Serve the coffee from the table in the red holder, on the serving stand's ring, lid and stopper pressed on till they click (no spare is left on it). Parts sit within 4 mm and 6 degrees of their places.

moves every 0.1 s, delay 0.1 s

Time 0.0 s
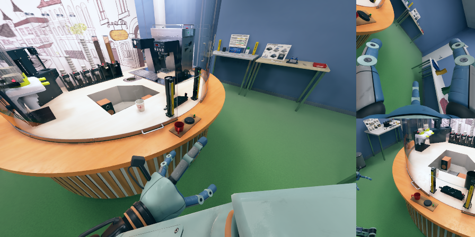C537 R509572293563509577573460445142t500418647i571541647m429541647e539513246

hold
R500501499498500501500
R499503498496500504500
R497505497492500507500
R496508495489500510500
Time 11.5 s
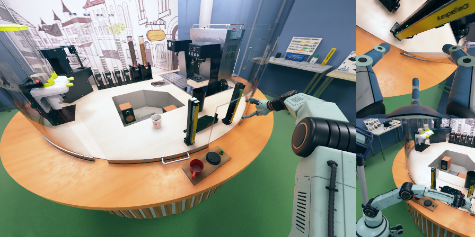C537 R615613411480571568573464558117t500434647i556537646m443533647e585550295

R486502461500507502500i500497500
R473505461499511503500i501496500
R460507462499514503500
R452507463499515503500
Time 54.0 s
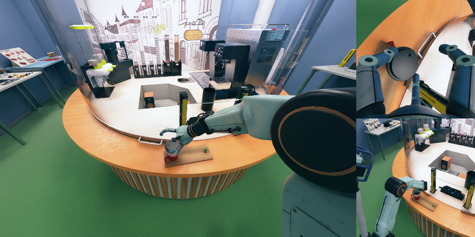C537 R488621352433571520491465593097t500447647i555532647m455527647e545523273

R513482496t500491499i499499500
R514479495t500498499i495497500
R512481496
R509485497t500502500m499500500
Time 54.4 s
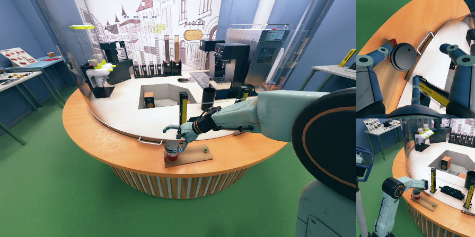C537 R493613351433571520491465593105t500439646i553531647m449531647e548520267

R505491499
hold
R500500500
hold
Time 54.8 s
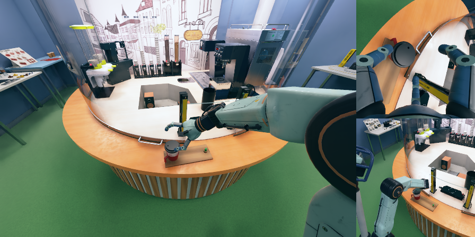C537 R495611350433571520491465593104t500440646i552530647m448530647e548519265

Rt500505500i495497500m504497500
R499500502502504500500t500511500i490494500m509494500
R496501505505509501500i490494500m509494500
R493500508507516502500t500508500i490494500m510494500
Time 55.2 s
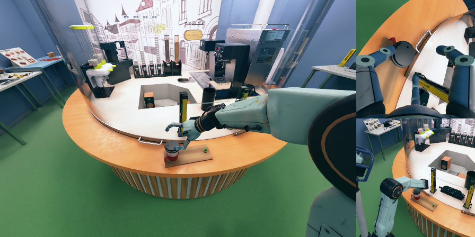C537 R494611352434570527497462592087t500449647i544526647m455526647e548518264

R492500511508521501500t500504500i490494500m510494500
R492499511508523500500t500504500i490494500m510494500
R493498510507522499500t500511500i490494500m511494500
R495499508504520498500t500512500i489494500m511494500
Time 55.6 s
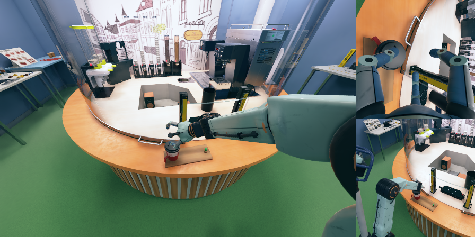C537 R491610357446565554526452584066t500455647i534519647m466519647e547516259

R497500506502517496500t500512500i489494500m511494500
R498501503499516495500t500512500i490495500m510494500
R498501502497516495500t500512500i495497500m506497500
R499499502496516495500t500502500i498498499m503498499
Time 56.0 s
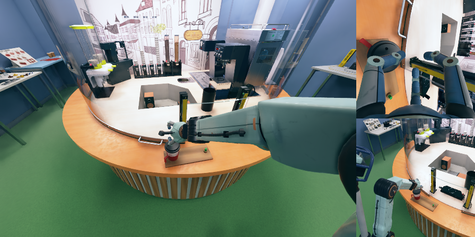C537 R490611359466569564542450576038t500471647i522513647m477513647e545516258

R500499503495516495500t500506498i490494496m511494496
R500501500492515495500t500503499i497498499m504498498
R499503497488514495500t500510497i490495496m510494496
R498504494483514495500t500501501i504502502m496502502
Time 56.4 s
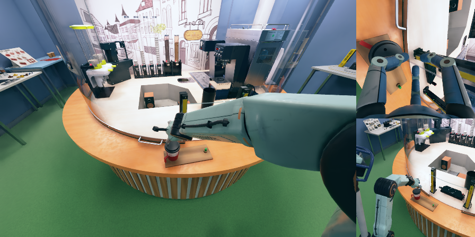C537 R491612359486578561555455570025t500477645i517510645m484509644e542517260

R497505493479515495500t500502500i497499500m502499500
R497506493476514496500t500497502i506503503m494504503
R497508493473512498500
R498509493472510500500
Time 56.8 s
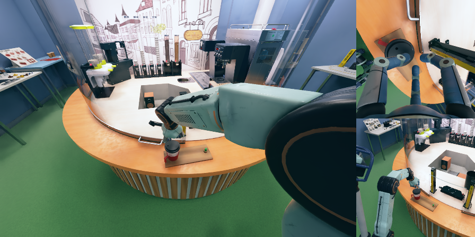C537 R490615355501595532567476570028t500477646i519511646m482511646e535523269

R498509494474507502500
R499507496480504503500
R500506498487503502500m499500500
R501503499493502501500
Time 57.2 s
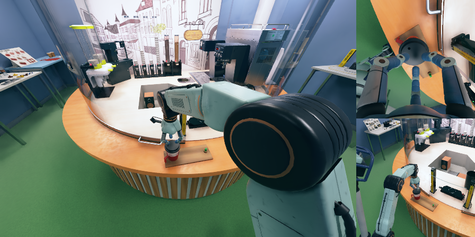C537 R489618352500600502573498569031t500476647i521512647m480512647e531530279

hold
hold
R500500500
R500501500
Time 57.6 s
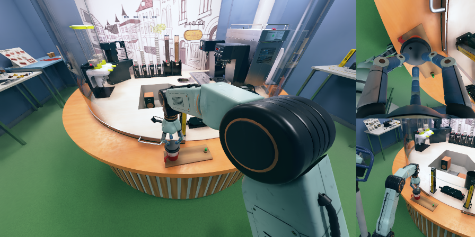C537 R490618352500600500573500568031t500476647i521512647m479512647e531530280

R501506500
R502511500
R502512500
R501510500
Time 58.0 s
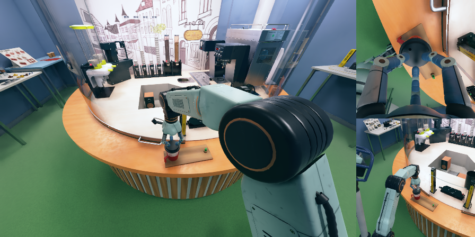C537 R490622352500600500573500568032t500476647i521512647m479512647e531531280

R500510500
R500511500
R500513500
R500515500i500501500
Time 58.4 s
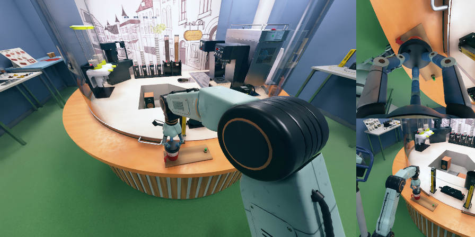C537 R490624352500600500573500568032t500476646i521512646m479512646e530531281

hold
Rt500499501
R499514500t500502499i496498499m503498499
Rt500507498i490495497m509495497
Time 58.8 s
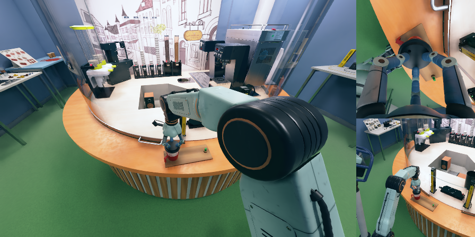C537 R490624352500600500573500568032t500477646i521512646m479512646e530532282

R500513500t500512495i484491492m515491493
R500505500t500514495i482489491m518489492
R501494501i488493494m512493494
R501480501t500488506i513507507m488507506
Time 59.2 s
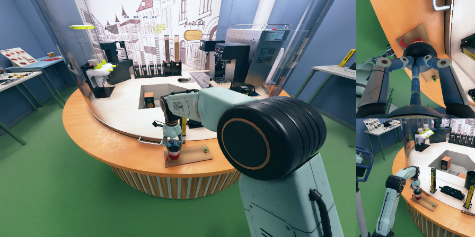C538 R490623351500600499573501568000t500490641i506503639m493503639e531531280

R500473499t500486506
R500482499
Rt500496501
hold
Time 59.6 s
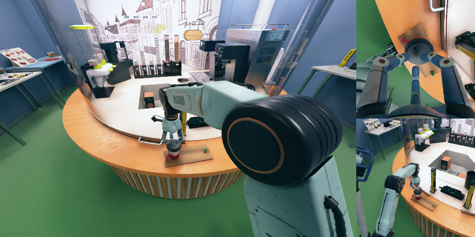C537 R490616352500600500573500568030t500476647i520511647m480512646e531530279

R500500500i501501500
hold
R499500500
hold
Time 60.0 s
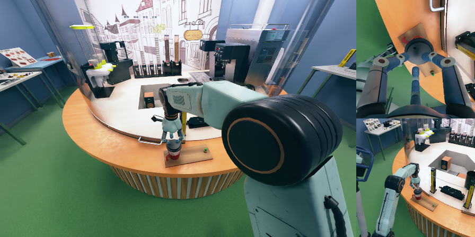C537 R490616352500600500573500568032t500476647i521512647m480512646e531530279

hold
R508501501t500497500i502501500m497501500
R519501502t500496500i504502500m496502500
R533502504499500500500
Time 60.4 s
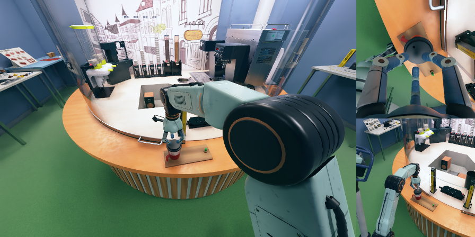C537 R494616352500600500573500568036t500474647i522513647m478513646e533529278

R544505506498499500500
R551509508
R552513508
R551518509
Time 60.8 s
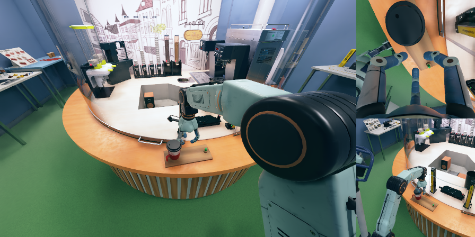C537 R514620355499600498573502569040t500472647i524514647m476514646e540528279

R550522511
R547524511501501499500
R542522511
R532517508502500499500
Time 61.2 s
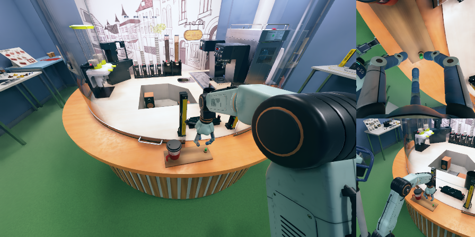C537 R535630360500600498573501568040t500472647i525514647m476514646e546530283

R521511505
R510505502
hold
R500500500
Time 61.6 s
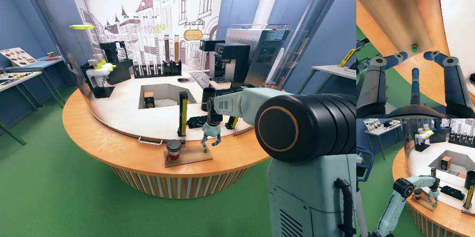C537 R540633362500600500573500568040t500472647i525514647m476514646e548531285

hold
R500501500t500505500i495498500m504498500
R499506500
R499512499t500505500i495498500
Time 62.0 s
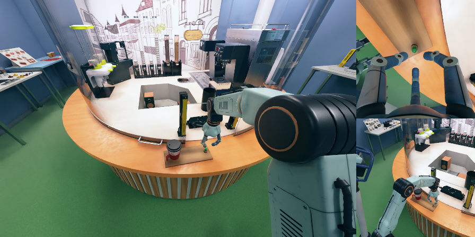C537 R540634362500600500573500568034t500476647i522513647m478513646e548531285

R498518499t500505500i495497500m504498500
R498521498t500505500i496497500m504498500
R499520499t500505500i496497500
R500515500t500505500i495497500m504498500
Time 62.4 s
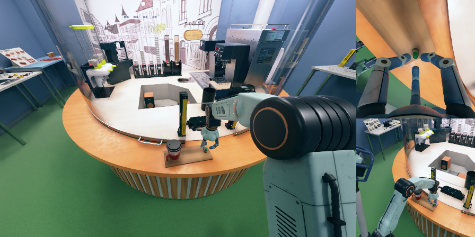C537 R539642361500600500573500568023t500481647i517510647m482511646e547534288

R500512500t500505500i495497500m504498500
R500508499t500505500i495497500m504498500
R500504500t500505500i495497500m504498500
R500501500t500505500i495497500m504498500
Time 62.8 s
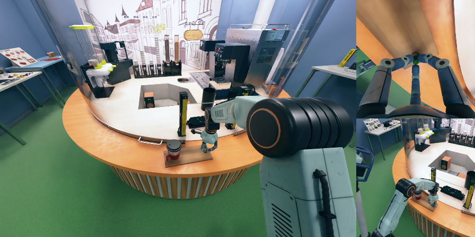C537 R539645361500600500573500568013t500487647i512507647m486508646e547535289

Rt500499500i499500499m504498500
Rt500499499i500500499m504497500
Rm504497500
Rt500508497i490494496m506496497
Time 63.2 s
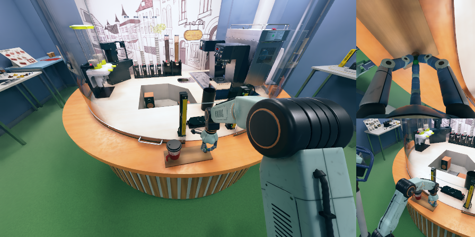C537 R539645361500600500573500568011t500486647i512507647m489506647e547535289

Rt500516493i480489489m515492490
Rt500521489i474485482m521488484
Rm521488484
hold
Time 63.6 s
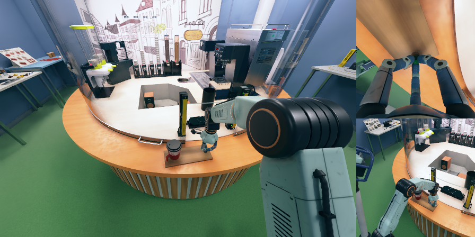C537 R539646361500600500573500568007t500489646i510507647m490505646e547535289

Ri477484483
R500497500m521489485
R499493500
R495486499
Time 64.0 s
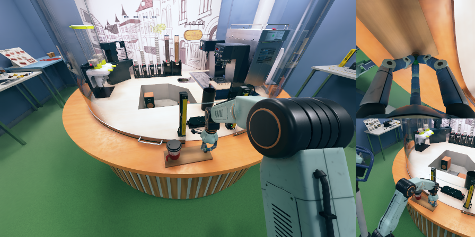C537 R539644361500600500573500568007t500489646i510507647m490505646e547535288

R488479499
R478472497
R470468497
R464465495500501500500
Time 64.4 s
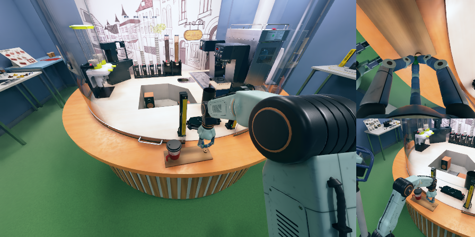C537 R531633360500600500573500568007t500489646i510507647m490505646e544531284

R459464494t500520489i476483481m523489483
R457467493
R455470492t500522487i474481478m526487480
R452477492499500501500t500524485i471480475m528485477
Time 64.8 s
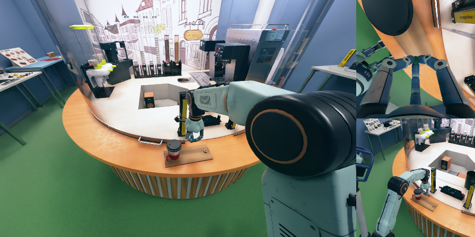C537 R512618357501600501574499568007t500489646i510506647m490506646e539528279

R450485492t500523485i472480476m527486478
R452495492t500524485i471480475m528485477
R457501493t500525484i470479473m529485475
R469505495500499501500t500523486i472480476m527486479
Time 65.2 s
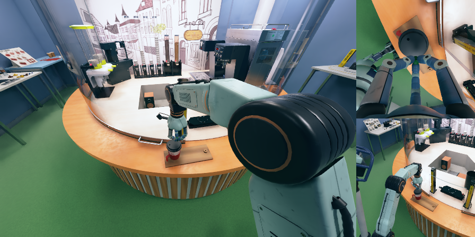C537 R492615353501600500574500568006t500489646i510506647m491505646e532530279

R480506497t500518490i478483483m521490485
R490503499
hold
hold
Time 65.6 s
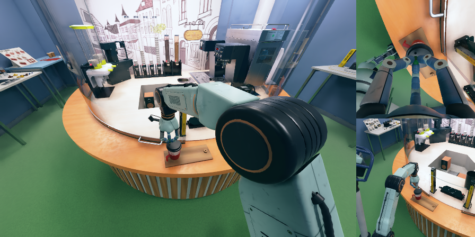C537 R486616352500600500573500568007t500489646i510506647m491506646e529531280

hold
R498504500
R496507500501500500500
R497507500
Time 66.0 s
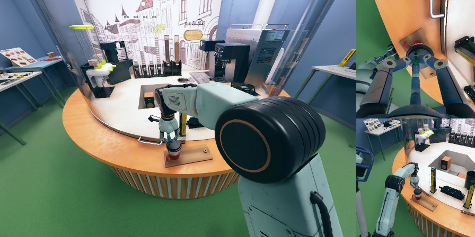C537 R486618352500600500573500568007t500489646i510506647m491506646e529531280

R501505500
R502505500
R502504500
R502504499
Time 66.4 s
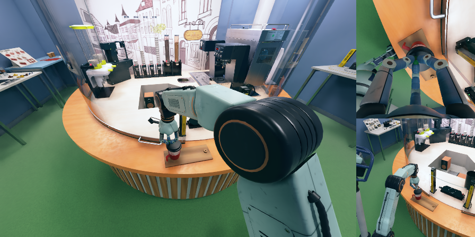C537 R486620352500600501573500568007t500489646i510506647m491506646e529532281

R502503499
R501503500
R501504500
hold
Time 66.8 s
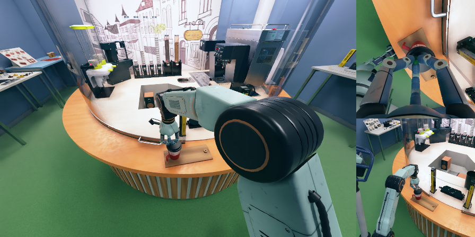C537 R487622352500600501573500568007t500489646i510506647m491506646e529532281

R500501500
hold
hold
hold
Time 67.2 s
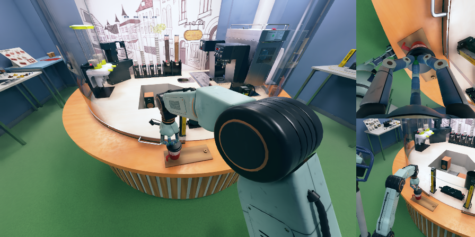C537 R487622352500600501573500568007t500489646i510506647m491506646e529532281

R500502500
R500505500
R500507500
R500508500t500520488i475481480m524488482
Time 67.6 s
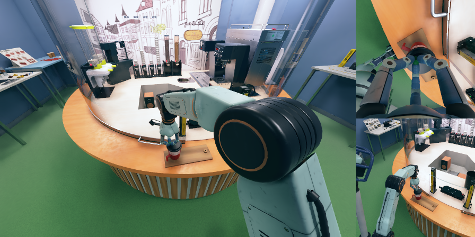C537 R486622352500600501573500568006t500489646i510506647m491506645e529532281

R500508500t501523486i473480476m527487479
Rt501525484i470478473m529485476
R501503500
R501499500
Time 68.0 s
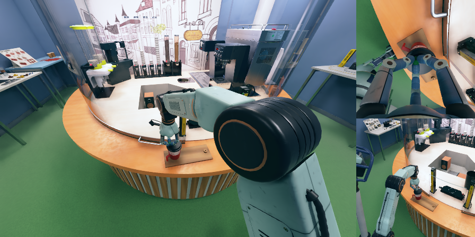C537 R487623352500600501573500568006t500489646i510506646m491506645e529532281

R500496500
R500493500t501523486i473480477m527487480
R500493500t501518490i478483483m521490486
R500497500t501518490
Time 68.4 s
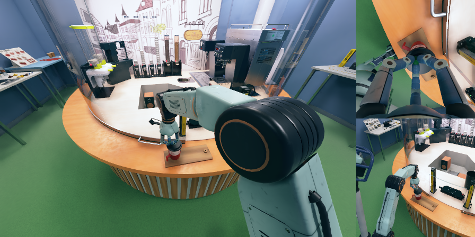C537 R487620352500600501573500568006t500489646i510506647m491506645e529531280

Rt501518490m521490485
Rt501518490
Rt501514493i483487488m517492490
R500502500t500505498i494495497m506497497
